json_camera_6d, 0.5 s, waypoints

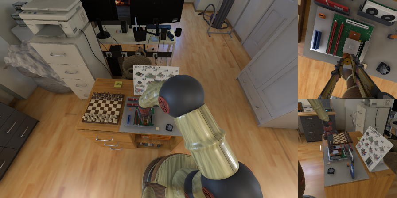R -29 174 920, 0 55 83, 96 -23 15, 24. Camera 964, 0 -55 -83
{"arm": {"position": [-0.029, 0.174, 0.920], "rotation": [-0.281, -0.799, 0.531, 0.960, -0.234, 0.154], "gripper": 0.024}}

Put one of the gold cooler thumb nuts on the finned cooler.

{"arm": {"position": [-0.029, 0.180, 0.928], "rotation": [0.222, -0.816, 0.534, 0.975, 0.186, -0.120], "gripper": 0.015}}
